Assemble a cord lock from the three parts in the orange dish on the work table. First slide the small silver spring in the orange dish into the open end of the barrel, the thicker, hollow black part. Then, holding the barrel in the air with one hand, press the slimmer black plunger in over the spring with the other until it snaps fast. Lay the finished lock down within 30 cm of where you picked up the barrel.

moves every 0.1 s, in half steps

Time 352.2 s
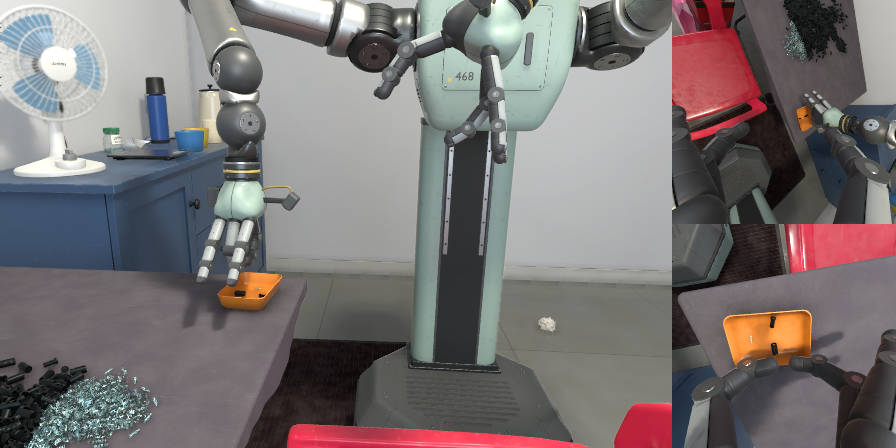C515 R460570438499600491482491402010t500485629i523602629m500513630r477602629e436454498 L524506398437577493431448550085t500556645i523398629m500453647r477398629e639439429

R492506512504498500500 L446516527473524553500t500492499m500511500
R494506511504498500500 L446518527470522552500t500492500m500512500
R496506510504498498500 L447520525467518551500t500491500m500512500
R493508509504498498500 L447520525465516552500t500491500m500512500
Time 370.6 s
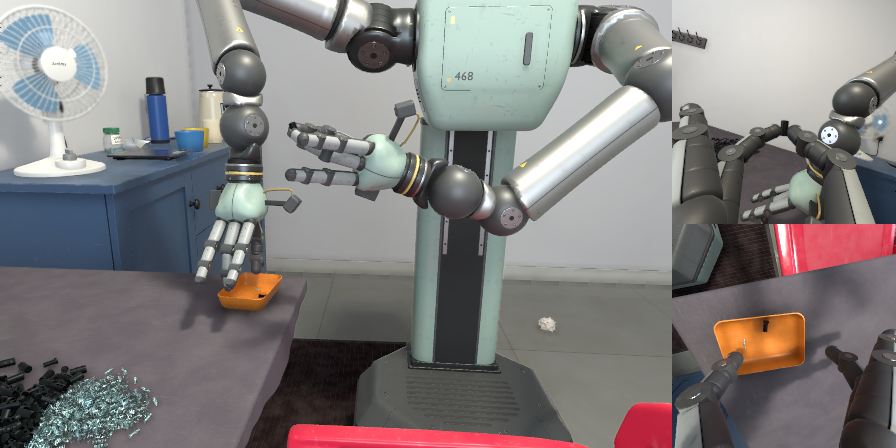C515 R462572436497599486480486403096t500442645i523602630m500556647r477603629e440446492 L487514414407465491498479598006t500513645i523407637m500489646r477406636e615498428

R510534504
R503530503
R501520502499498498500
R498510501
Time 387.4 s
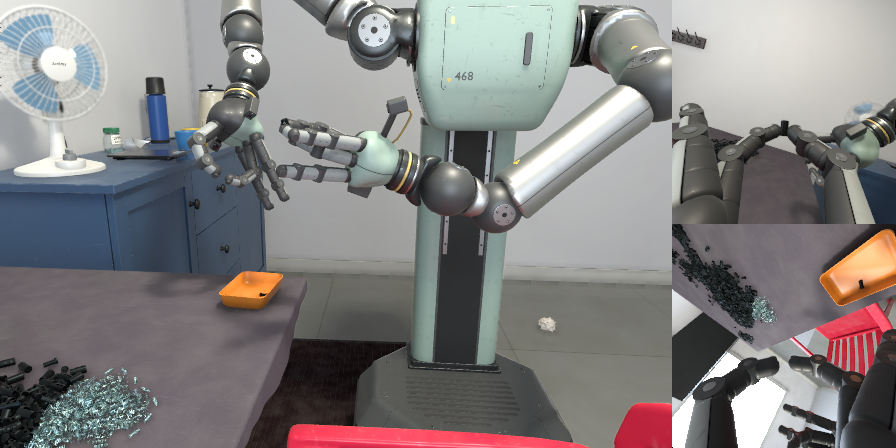C515 R456536435492575434581544540009t500486629i523602629m500512631r477601630e449422531 L486513414407464491498479598006t500513645i523407637m500489646r477406636e613499429

R504572524521584428500 L519510505e513500495
R510562518525586435500 L508506503e506498498
R515554509524588440500 L501502502
R519550503523592447500
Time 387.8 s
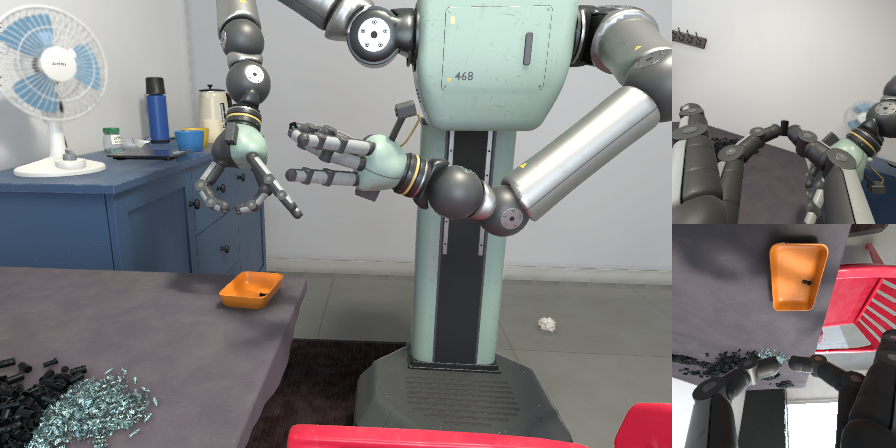C515 R458549439494588453598496481009t500486629i523602629m500512631r477601630e444428522 L488514414407464491499479598006t500513645i523407637m500489646r477406636e615499428

R520548500523594451500
R520548500525598457500e478550444
R522548501527602460500e485548435
R524546501525602467500e495538428
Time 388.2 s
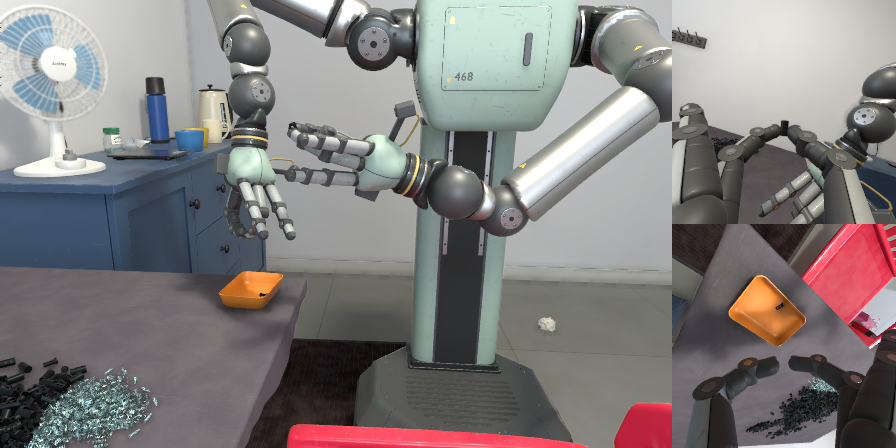C515 R463559439496597475553481418009t500486629i523602629m500512631r477601630e439440509 L487514414407464491499479598006t500513645i523407637m500489646r477406636e615499428

R526546500524600475500r500502498e506524421
R523546499523590482500e515514418
R522550500521580487500e519514422
R515552500516560491500e516518436
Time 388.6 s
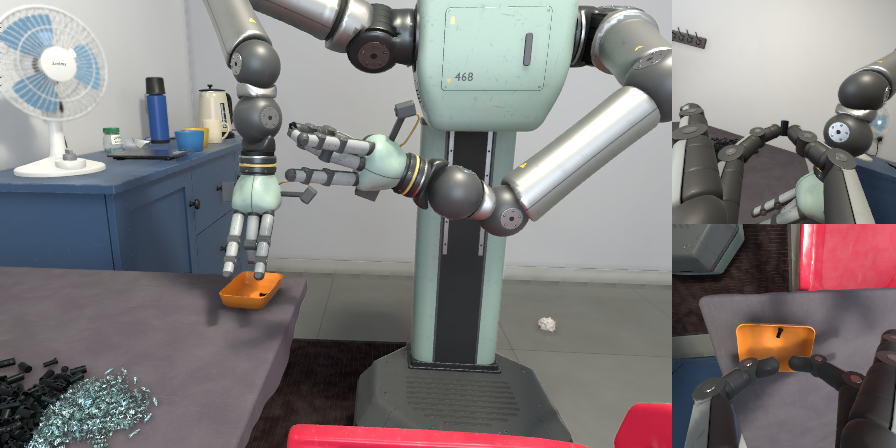C515 R467569440498600494490494401009t500486628i523602629m500512631r477601631e441445491 L488514414407464491499479598006t500513645i523407637m500489646r477406636e615499428

R507552501507534495500e509522459
R503544501501514497500
R501530502
R501516502
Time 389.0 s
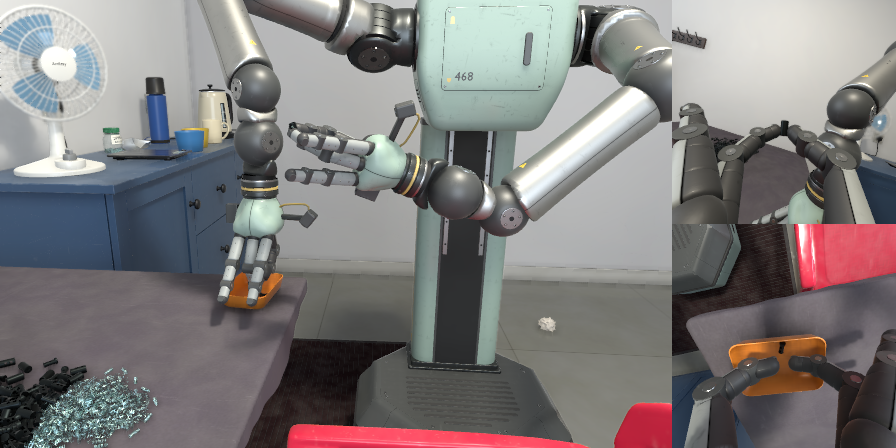C515 R467577440499600496479496402009t500486628i523602629m500512631r477601631e443449484 L487514414407464491499479598006t500513645i523407637m500489646r477406636e615499428

R501508502500500500500
hold
hold
hold
R503506501
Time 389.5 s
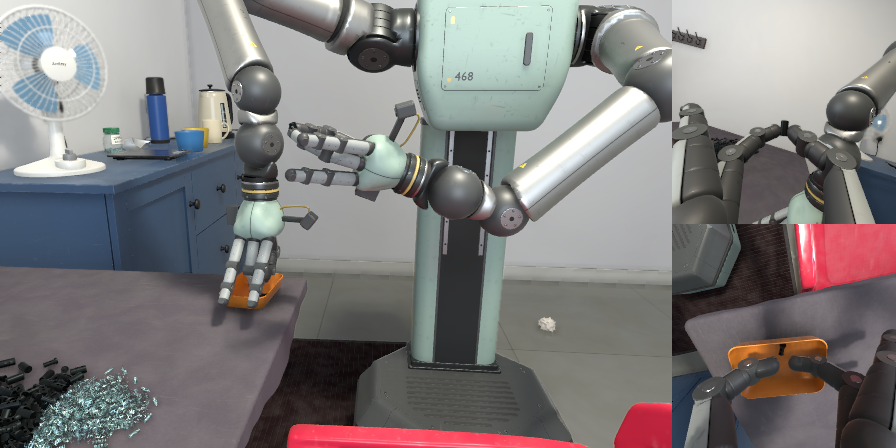C515 R467578440499600497479496402009t500486628i523602629m500512631r477601631e443450483 L488514414407464491499479598006t500513645i523407637m500489646r477406636e615499428

R507514501499498498500
R505520502
R503522501
R500518500
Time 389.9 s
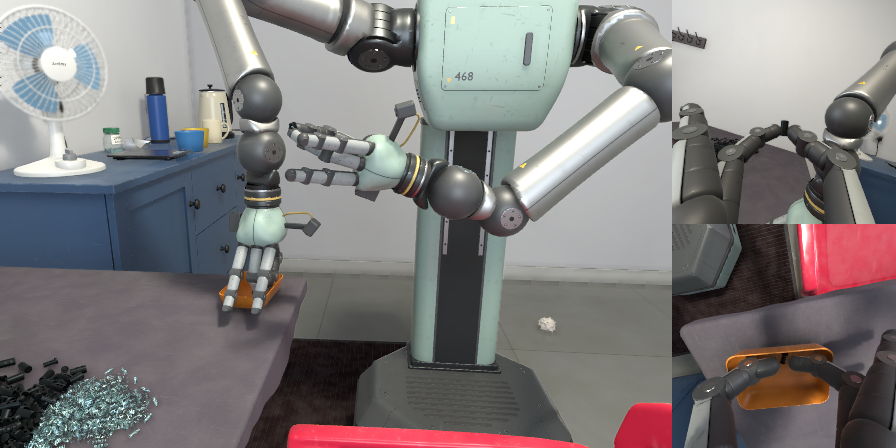C515 R468581440499600496480496402009t500486628i523602629m500512631r477601631e443452481 L487514414407464491499479598006t500513645i523407637m500489646r477406636e615499428

R500514500
R500512500
R500510500
hold
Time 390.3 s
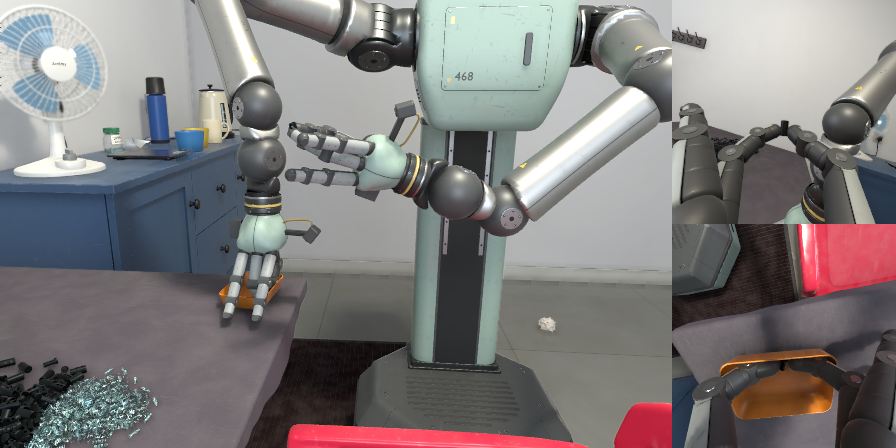C515 R468583440499600496480496402009t500486628i523602629m500512631r477601631e444453480 L487514414407464491499479598006t500513645i523407637m500489646r477406636e615499428

hold
R499502503
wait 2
Rt500499501
hold
R501504502
Rt500501501m500498500r500502498
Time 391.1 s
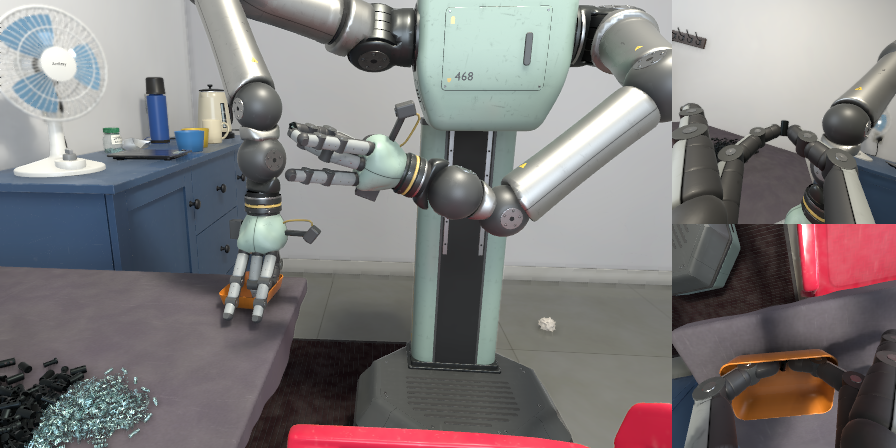C515 R468584440499600496480496402009t500486628i523602629m500512631r477601631e444453480 L488514414407464491499479598006t500513645i523407637m500489646r477406636e615499428

Rt500504501m500495500
R498506501
R498504501t500504501m500495500r500502498
Rt500499500m500498499
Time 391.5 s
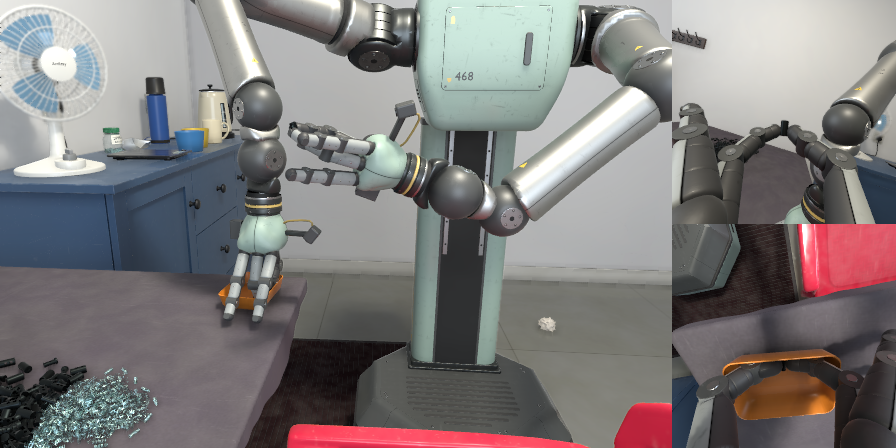C515 R469583440499600496480496402002t500489629i523602629m500509631r477600631e444453480 L488514414407464491499479598006t500513645i523407637m500489646r477406636e615499428

Rt500501499i500498502m500495497r500499500
Rt500501498i500494505r500496503
Rt500503499m500495498r500495504
Ri500494505m500496498r500496503
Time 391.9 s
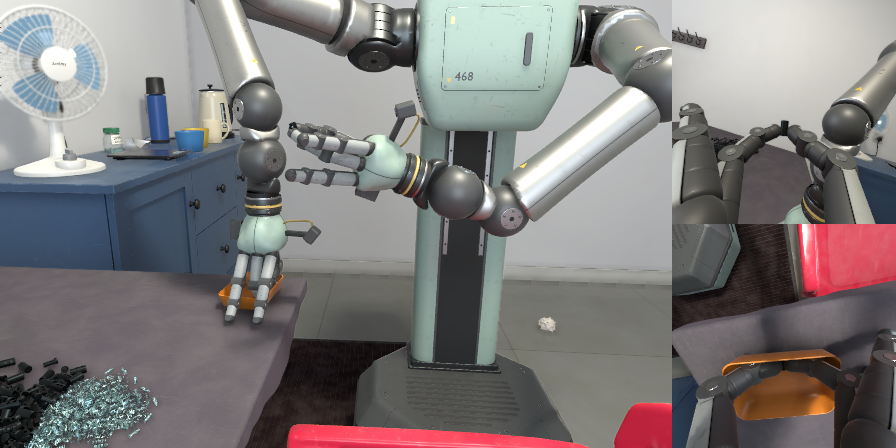C515 R468584440499600496480496402001t500489628i523598633m500508630r477594636e444453480 L488514414407464491499479598006t500513645i523407637m500489646r477406636e615499428

Rt500501500i500494505m500498499
Rt500502500m500497499r500501499
Rt500502499i500498502m500496498
R499494503i500499501r500501499
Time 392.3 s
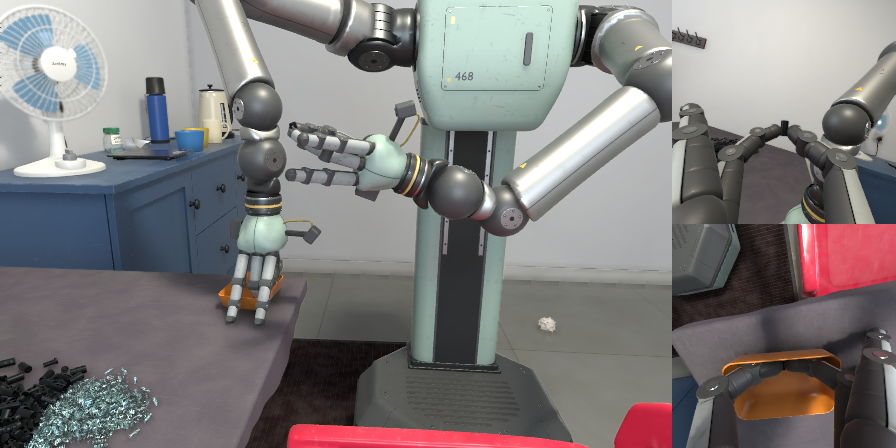C515 R468584440499600496480496402001t500489628i523593637m500508630r477591639e444453480 L488514414407464491499479598006t500513645i523407637m500489646r477406636e615499428

R498482501498496501500i500499501
R494466501494478501500m500497499r500503498
R488452503489458505500t500501499i500502499m500498499r500505496
R483446505481434510500i500503498r500506496
